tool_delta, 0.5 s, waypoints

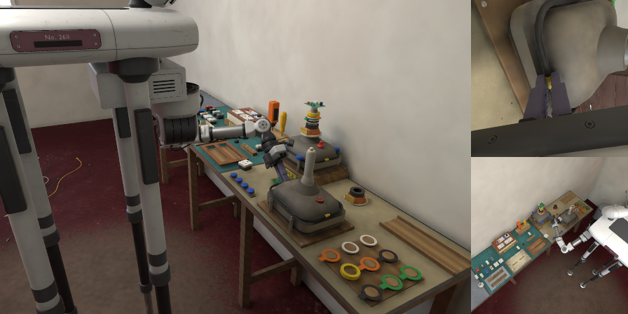R 195 603 1083, 36 66 -66, 31 -75 -58, 7. Base. Camera 1470, 1 43 90, 100 -2 0

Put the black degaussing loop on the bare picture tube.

R500498502500500500515 B500500500
